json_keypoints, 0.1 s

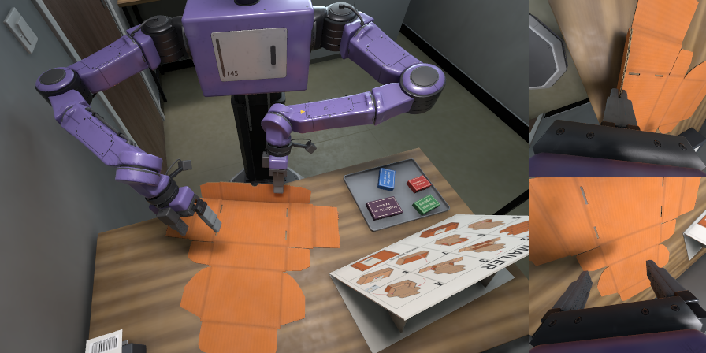R 553 -149 969, 20 36 -91, 14 91 39, 94. L 405 57 895, 37 -4 -93, 92 -11 37, 2. Base. Camera 839 37 1579, -57 -2 -82, 3 100 -5
{"right": {"points": [528.6, -192.5, 1078.3, 544.7, -200.6, 946.7, 560.5, -97.1, 991.6]}, "left": {"points": [360.6, 62.0, 1006.5, 415.1, 55.6, 899.2, 394.5, 58.1, 890.9]}, "base": [0.0, 0.0, 0.000]}

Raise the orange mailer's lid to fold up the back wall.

{"right": {"points": [555.6, -242.6, 1068.4, 582.6, -230.7, 938.9, 598.3, -136.4, 1001.0]}, "left": {"points": [365.1, 62.1, 1013.3, 416.5, 56.4, 904.6, 398.0, 58.7, 897.5]}}
